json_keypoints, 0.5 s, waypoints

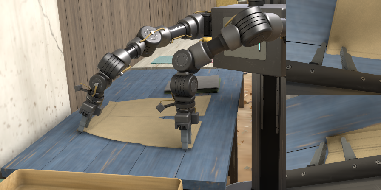R 751 -319 23, 25 -38 -89, -83 -56 0, 38. L 601 108 18, 0 0 -100, -87 -50 0, 37. Base. Camera 1539 1052 580, -60 -75 -27, -76 64 -7
{"right": {"points": [720.9, -274.3, 129.6, 775.3, -303.2, 22.7, 726.9, -335.6, 22.6]}, "left": {"points": [600.7, 107.9, 137.5, 576.0, 93.5, 17.6, 625.4, 121.9, 17.5]}, "base": [0.0, 0.0, 0.000]}

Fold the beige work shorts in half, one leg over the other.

{"right": {"points": [720.9, -274.3, 123.7, 775.3, -303.2, 16.7, 726.9, -335.6, 16.6]}, "left": {"points": [600.6, 107.9, 131.5, 576.0, 93.5, 11.5, 625.4, 121.9, 11.5]}}
